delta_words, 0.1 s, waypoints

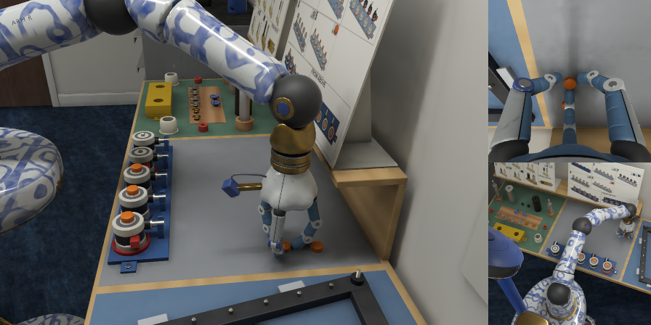R 73 465 557, 0 100 -1, 38 1 92, 28, tips 0 -22 146, 19 11 146, -19 11 146. Base. Camera 479, 1 49 87, 100 -1 0

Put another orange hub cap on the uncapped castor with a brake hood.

R down 2 tipright 1 close 10t500506500i496498500m505498500 B500500500
